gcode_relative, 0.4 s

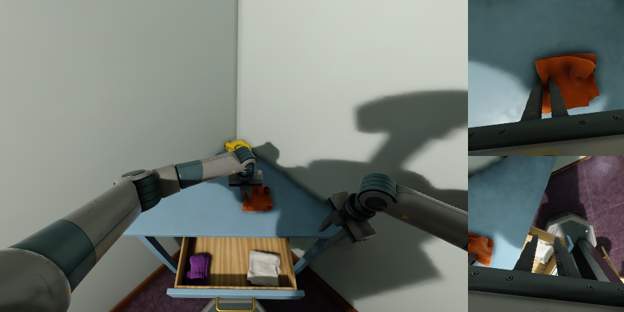R 368 -300 933, -4 13 -99, -97 -24 0, 35. L 582 -56 814, 1 -8 -100, -4 -100 8, 14. Base. Head 0 49. Camera 133 -2 1596, 66 0 -75, 0 -100 0

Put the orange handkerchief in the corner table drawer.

T1 G91 G1 X0.1 Y-0.3 Z-0.1
T2 G91 G1 X-0.4 Y-5.4 Z-0.1 A-0.3 B-0.1 C-0.1 S6.6
